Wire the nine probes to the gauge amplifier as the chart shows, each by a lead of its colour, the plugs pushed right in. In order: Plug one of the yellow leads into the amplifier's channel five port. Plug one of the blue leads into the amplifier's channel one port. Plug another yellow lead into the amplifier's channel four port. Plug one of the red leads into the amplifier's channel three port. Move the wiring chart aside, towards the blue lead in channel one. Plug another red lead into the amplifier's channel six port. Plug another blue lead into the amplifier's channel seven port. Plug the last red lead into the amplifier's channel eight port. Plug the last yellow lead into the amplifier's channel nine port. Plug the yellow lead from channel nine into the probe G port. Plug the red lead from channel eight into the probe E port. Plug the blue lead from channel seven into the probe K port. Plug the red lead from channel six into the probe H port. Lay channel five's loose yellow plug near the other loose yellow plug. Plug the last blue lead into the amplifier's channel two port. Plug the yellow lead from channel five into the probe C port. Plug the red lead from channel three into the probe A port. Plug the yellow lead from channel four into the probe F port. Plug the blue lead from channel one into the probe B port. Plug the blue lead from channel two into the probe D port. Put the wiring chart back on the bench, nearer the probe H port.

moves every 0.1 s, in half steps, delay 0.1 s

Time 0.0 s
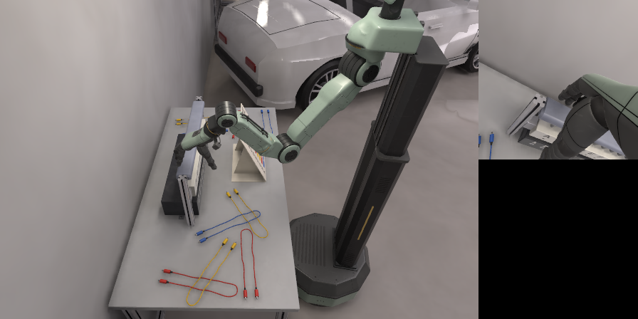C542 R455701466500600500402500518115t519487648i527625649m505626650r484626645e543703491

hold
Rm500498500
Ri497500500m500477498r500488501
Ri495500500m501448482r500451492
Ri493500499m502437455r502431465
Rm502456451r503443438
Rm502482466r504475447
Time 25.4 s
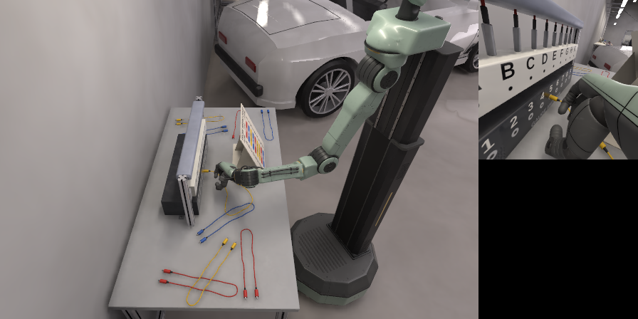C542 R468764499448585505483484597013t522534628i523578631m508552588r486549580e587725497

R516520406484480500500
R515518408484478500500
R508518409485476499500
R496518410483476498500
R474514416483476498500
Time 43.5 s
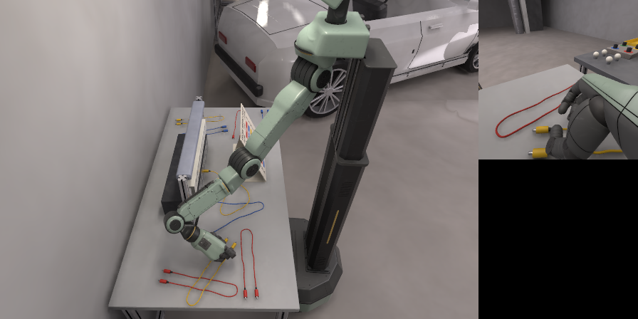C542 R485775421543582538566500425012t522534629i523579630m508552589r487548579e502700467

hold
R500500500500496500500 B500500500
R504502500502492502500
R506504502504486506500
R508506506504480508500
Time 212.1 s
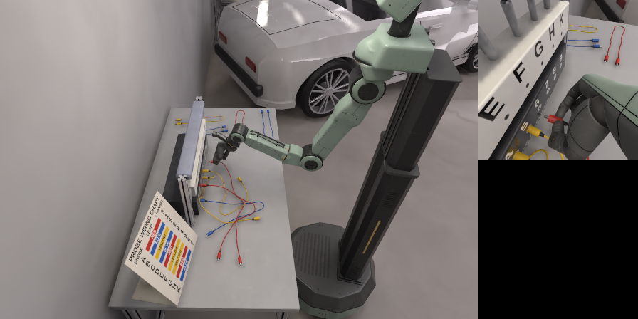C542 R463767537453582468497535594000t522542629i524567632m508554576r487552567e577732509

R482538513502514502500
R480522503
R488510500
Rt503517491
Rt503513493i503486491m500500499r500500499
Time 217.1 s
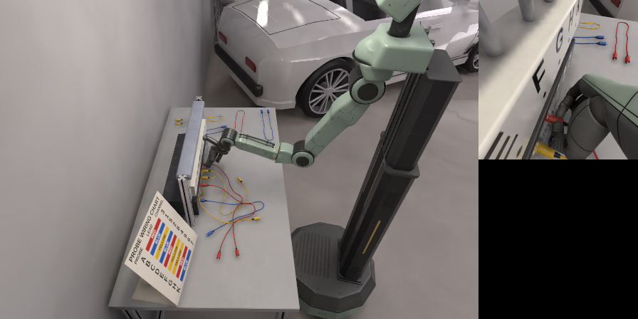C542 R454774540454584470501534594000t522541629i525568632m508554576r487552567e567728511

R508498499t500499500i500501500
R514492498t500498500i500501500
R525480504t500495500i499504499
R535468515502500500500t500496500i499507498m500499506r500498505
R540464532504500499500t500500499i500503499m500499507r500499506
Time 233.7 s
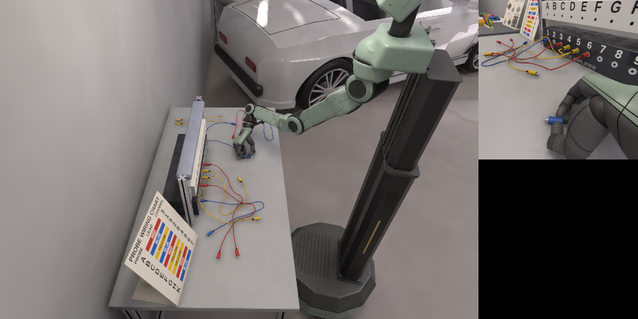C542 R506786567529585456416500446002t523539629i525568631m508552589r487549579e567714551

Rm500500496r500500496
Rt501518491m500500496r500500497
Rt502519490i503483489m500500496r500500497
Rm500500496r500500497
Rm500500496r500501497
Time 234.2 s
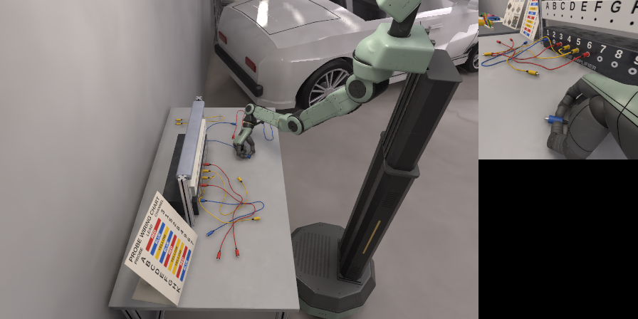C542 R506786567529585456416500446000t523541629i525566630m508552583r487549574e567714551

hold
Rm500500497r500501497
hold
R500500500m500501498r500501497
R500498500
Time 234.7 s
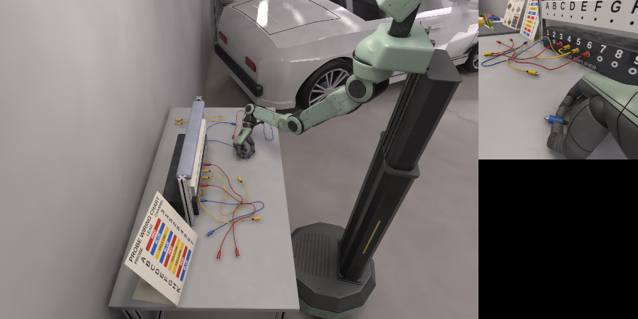C542 R506786567529585456416500446000t523541629i525566630m508552577r487550570e567714551

R500492500t501517491i503485491m500501499r500501498
R500484500t500513494i502488494m500501498r500501498
R500468502t500508496i502492496
R498454502
R495448507t501510495i502491495r500500501
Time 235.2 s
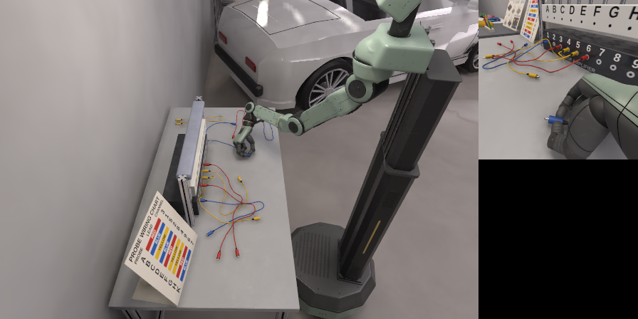C542 R506782567529585456416500446001t523540629i525566631m508554575r486552566e568715550

R493448509t501512494i502489494m500500501
R495460507t501514493i502488493
R497476505t501512494i501489494
R498490502t501511495i499490494
Rt501509496i498492496
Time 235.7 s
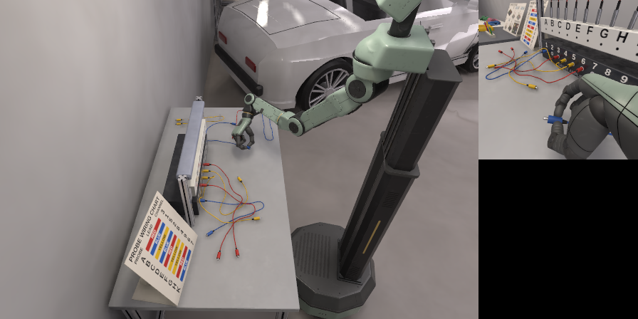C542 R505770569529585456416500446001t522540629i528566631m508554575r486552567e568715550

hold
Ri500492495
hold
hold
hold
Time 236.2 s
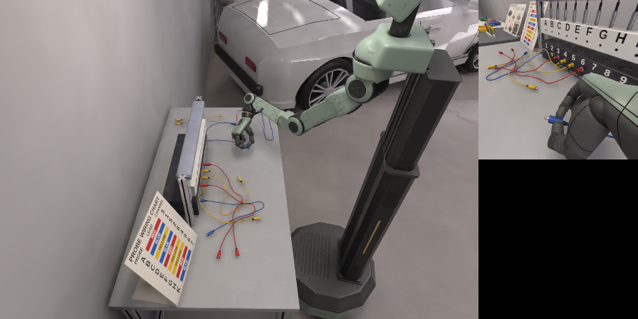C542 R505770569529585456416500446001t522541629i525566631m508554576r486552567e568715551

R496498499500506500500
R490496500500512498500
R482496499499524494500
R471494499499536492500
R467492497499542492500i502491495
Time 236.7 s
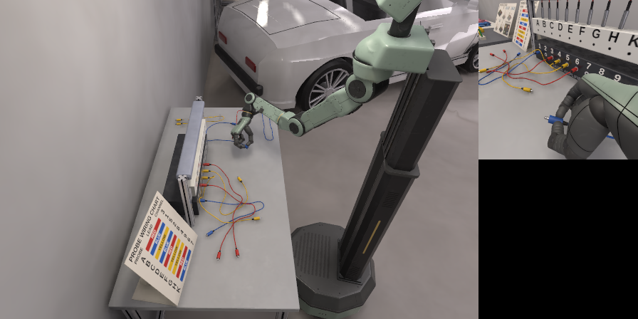C542 R502769569526584453411502455001t522541629i525566631m508554576r486552567e569716550

R465490496501546492500t501511495i502489494
R463490494500548490500t502513493i503488492
R463492494498550490500t502515492i503486491
R463492496499550492500t502517491i502484490
R463492496501548492500t502519490i500483489
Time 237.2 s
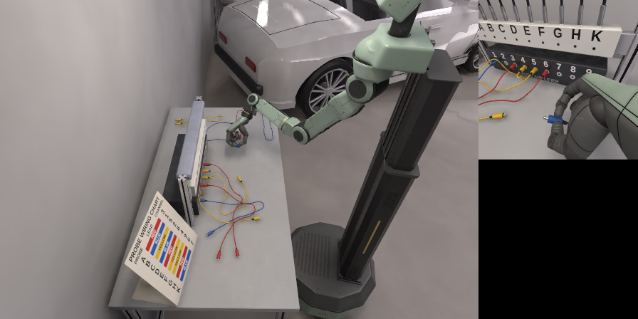C542 R491767568511582443401511498001t522541629i528566631m508554576r486552567e574722542

R463492496500548490500
R465492496500550490500
R465492496501550492500
R466494493501548492500
R468496491499548492500
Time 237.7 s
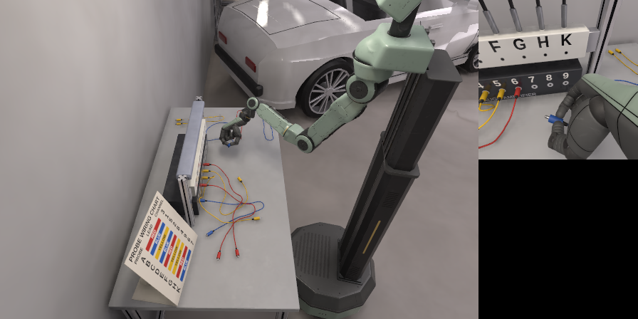C542 R480764567491582443412520543000t522541628i525566631m508554576r486552567e577727533

R468498489499548492500
R471502483499548492500
R474504478496550490500
R479508473494550491500
R481512471494548491500
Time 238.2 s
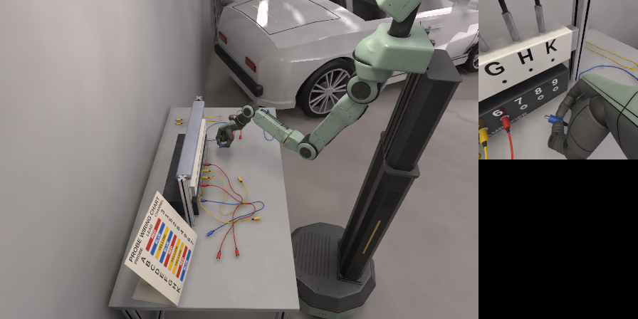C542 R471764563472582450443528577000t522541628i525567631m508554576r486552567e577730524

R483516468495548493500
R485518468497548492500
R487520470497548494500
R485520472499544496500
R482524477500536498500
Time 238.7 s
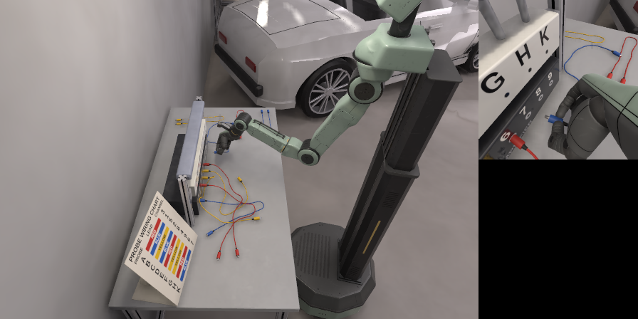C542 R466768556457582463486535593000t522541628i525567631m508554576r486552567e576731516

R477522484500526500500
R476522492502514500500
R480518499t502514493i503485490
R488510500t501509496i502489493m500500499r500501499
Rt501507497i501491494
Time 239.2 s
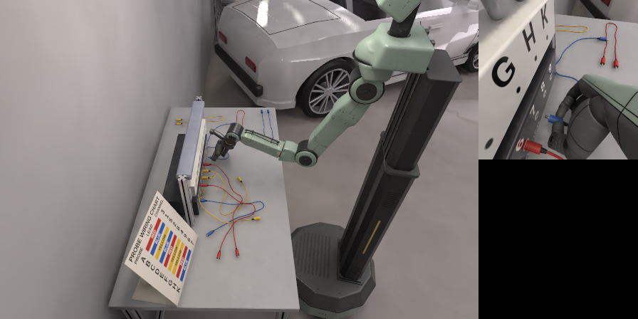C542 R460775552451583473506534594000t522541629i525567631m508554576r486552567e572730514

hold
Rr500499500
Rm500500501r500499501
hold
hold
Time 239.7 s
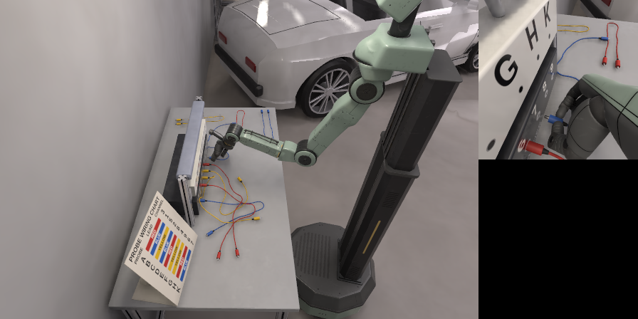C542 R459775552451583473506534594001t522541629i525566631m508554575r486552567e571730514

hold
hold
hold
hold
hold
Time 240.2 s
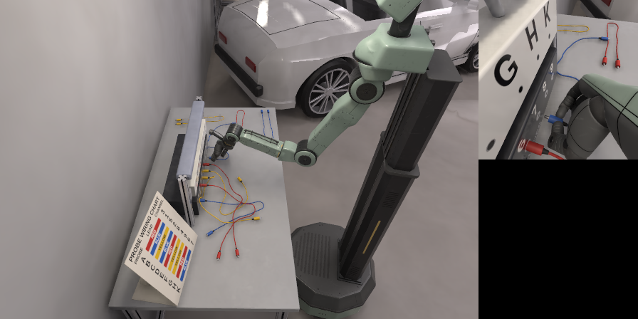C542 R459775552451583473506534594000t522541629i525566631m508554576r486552567e571730514

R498500500500498500500
R496500501500496500500
R496500503500494500500
R496502503498494500500
R496502501498494500500
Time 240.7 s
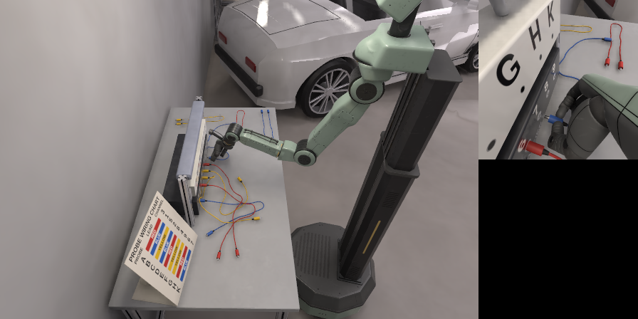C542 R459775553452583471503534594000t522541629i525566630m508554576r486552567e571729514

R496500501500494500500
R496500501
R496500499500498500500
R494500499
R494500501
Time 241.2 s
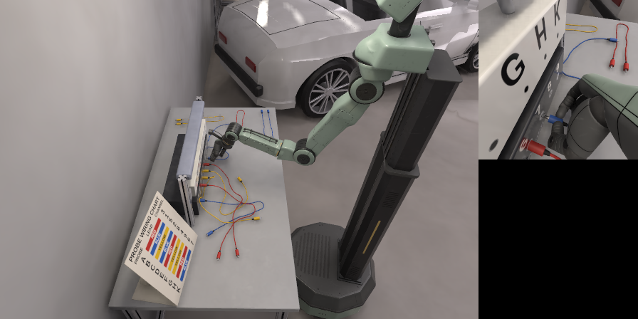C542 R457776552453583469499535594000t522541629i525566630m508554576r486552567e570729515

R494500499
R494498499
R494498499
R494500499
hold
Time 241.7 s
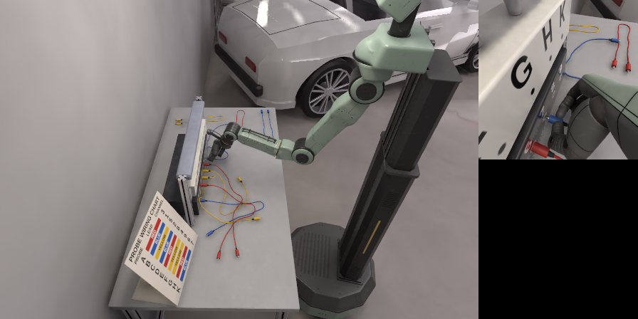C542 R456775552453583469499535594000t522541629i525566630m508554576r486552567e569728515

Rt502510496i502490495
Rt502512494i502489493
Rt502514493i503487492
Rt502516492i503485490
R498496500t503518491i504483489
R498494500
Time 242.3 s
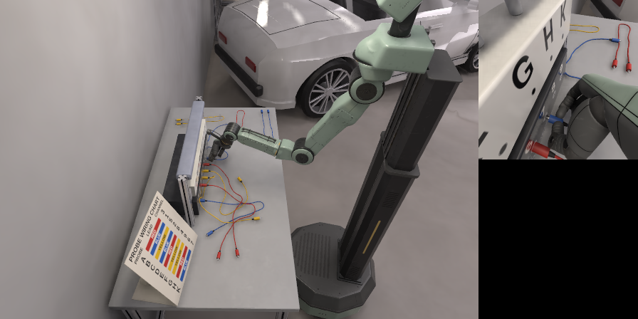C542 R456776552453583469499535594000t522541629i525566630m508554576r486552567e568728515

R494492501
R490492500
R488492500
R488494498
R486494498
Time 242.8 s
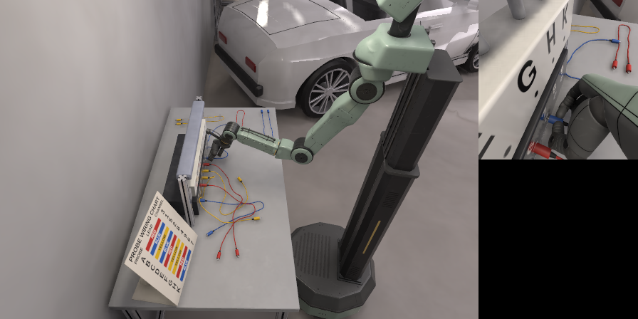C542 R455775553453583469500535594000t521541629i525566630m508554576r486552567e567728516

R484494499
R484494499
R484496499
R486496498
R489496498
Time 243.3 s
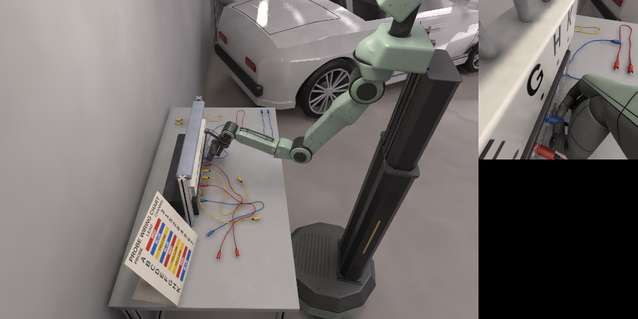C542 R453775553453583469500535594000t520541629i525566631m508554576r486552567e566727516

R496498499
R502498500
R504498499
hold
hold
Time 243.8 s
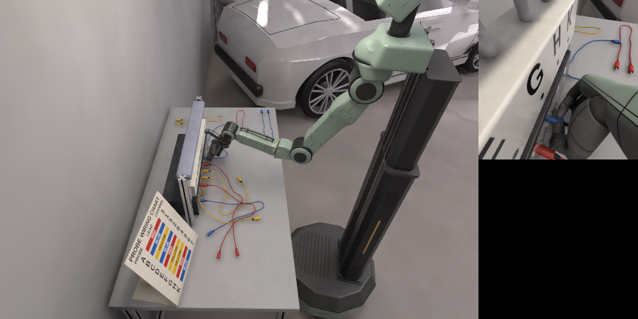C542 R454774552453583469499535594000t521541629i525566631m508554576r486552567e567727516

hold
Rt502509496i502490495
R504498497t499500500i500499500
Rt500499500i500501500
R504498497t500499500
R510494498t500499500i500501499
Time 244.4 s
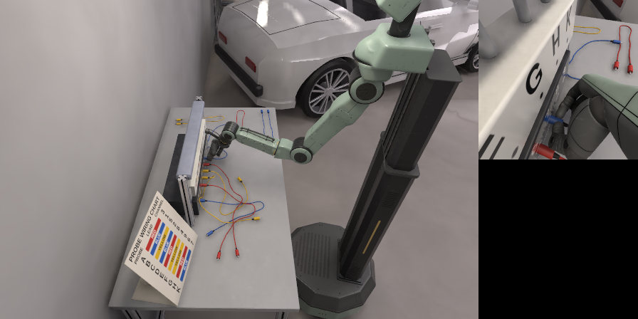C542 R454774552453583469499535594001t521540629i524567632m508554576r486552567e567727516

R518486501t500498500i500501499
R532474509500498500500t500495500i499505499m500500501r500500501
R542464519502494502500t501499500i500503500m500499506r500498505
R541464542503484504500t501498500i499505500m500498509r500499506
R537468565505476503500t501496500i499506500m500498509r500499506
